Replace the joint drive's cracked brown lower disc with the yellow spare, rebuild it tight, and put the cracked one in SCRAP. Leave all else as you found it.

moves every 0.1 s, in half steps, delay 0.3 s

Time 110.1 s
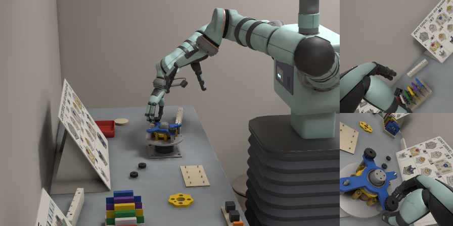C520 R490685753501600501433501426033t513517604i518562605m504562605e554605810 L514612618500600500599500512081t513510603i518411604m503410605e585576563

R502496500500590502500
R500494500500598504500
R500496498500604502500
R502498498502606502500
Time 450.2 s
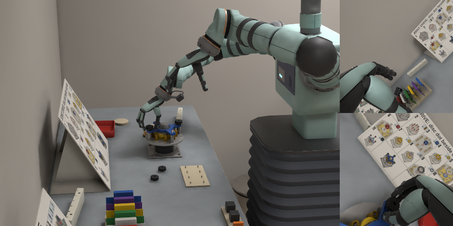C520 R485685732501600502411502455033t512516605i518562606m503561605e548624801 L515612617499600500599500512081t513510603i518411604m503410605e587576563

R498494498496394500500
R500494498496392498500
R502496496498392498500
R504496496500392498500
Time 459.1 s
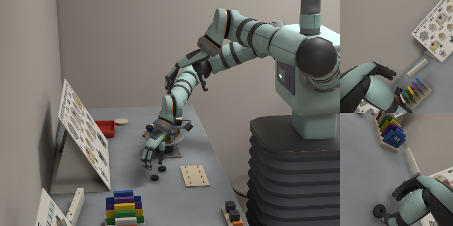C520 R490698680500600500431500427038t512514604i517565606m504565605e531637765 L515612617500600500599500512081t513510603i518411604m503410605e587576563

hold
R502498504
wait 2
R502506500
R502516500
R502526500
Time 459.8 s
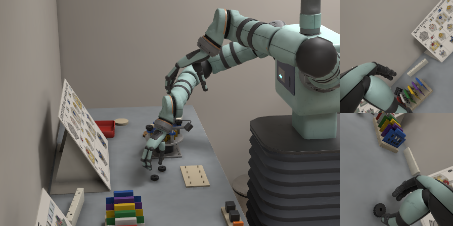C520 R490698680500600500431500427038t512514604i517565606m504565605e532637765 L515612617500600500599500512081t513510603i518411604m503410605e587576563

R502534500
R502530502
R502522502
R502518502
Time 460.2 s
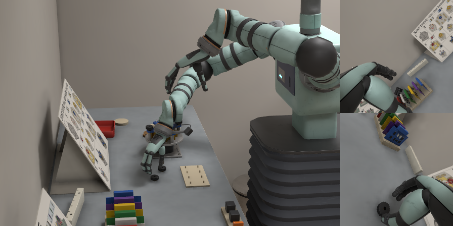C520 R490704680500600500431500427038t512514604i517565606m504565605e533640763 L515612617500600500599500512081t513510603i518411604m503410605e587576563

R502514502
hold
hold
hold
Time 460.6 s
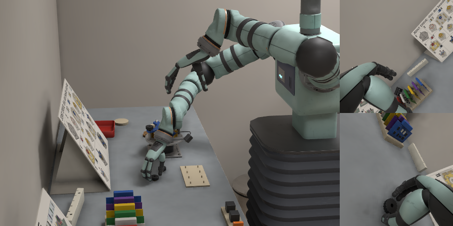C520 R490709680500600500431500427038t512514604i517565606m504565605e534643762 L515612617500600500599500512081t513510603i518411604m503410605e587576563

Rt500505500i500493500m500495500
hold
Rt500505500i500493500m500495500
Rt500504500i500493500m500495500
Rt500504500i500493500m500495500
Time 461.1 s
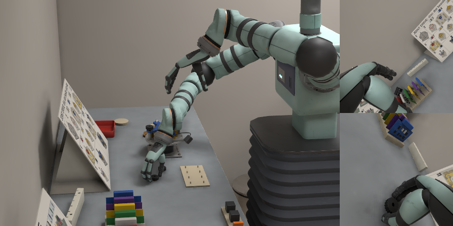C520 R490709680500600500431500427031t512517604i517560606m504561605e534643762 L515612617500600500599500512081t513510603i518411604m503410605e587576563

Rt500499500i500498499m500495500
Rm500495500
Rm500494500
Rt501505499i500496499m500500499
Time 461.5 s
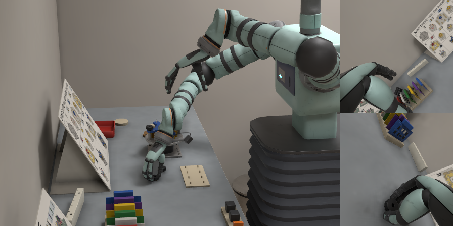C520 R490709680500600500431500427024t512518605i517555606m504555606e534643762 L515612617500600500599500512081t513510603i518411604m503410605e587576563

Rt501511498i500493499m500500499
Rt501509499i500495500
R502494500t500509499i500494499m500498499
R502490500
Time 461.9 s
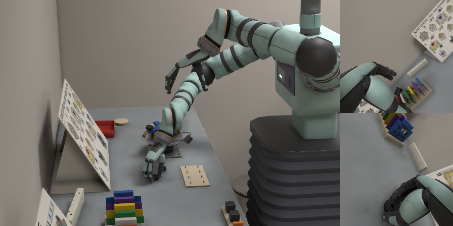C520 R490709680500600500431500427023t513519604i518554605m504554605e534643762 L515612617500600500599500512081t513510603i518411604m503410605e587576563

R502478502
R502460502
R502456502
R502462502
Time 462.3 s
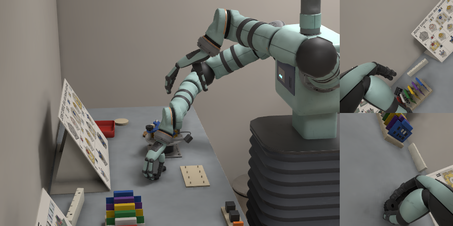C520 R490706680500600500431500427022t512519605i518554606m504554605e534642763 L515612617500600500599500512081t513510603i518411604m503410605e587576563

R502472502
hold
hold
hold
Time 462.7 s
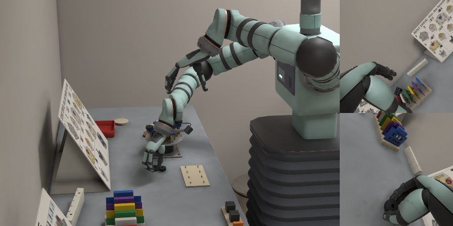C520 R491700680500600500431500427022t512519605i518554606m504554605e532638765 L515612617500600500599500512081t513510603i518411604m503410605e587576563

R500492510500490500500
R501484522500478500500
R501476536500460500500
R501468550500444500500t502509498i499493498
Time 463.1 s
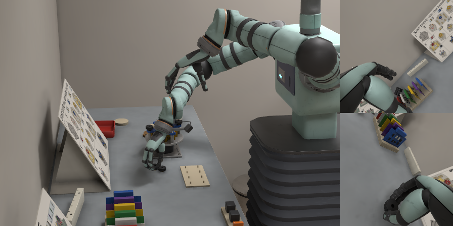C520 R490699681500600500435500424022t512519605i518554606m504554605e532637765 L515612617500600500599500512081t513510603i518411604m503410605e587576563

R502460566500430498500t502510498i499492497m500497499
R500454574502420498500t502511497
R500450576500416498500t502512497i500491497
R502450576498412498500
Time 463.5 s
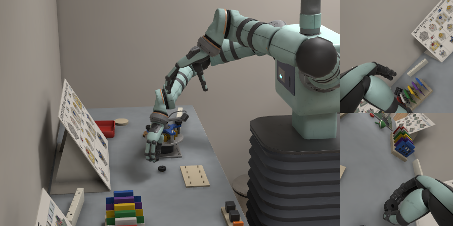C520 R491693691500600501468501405022t512519605i517553606m504554605e531627774 L515612617500600500599500512081t513510603i518411604m503410605e587576563

R502452576498410498500
R502454576500412498500
R502464574502412498500
R502476576502412498500
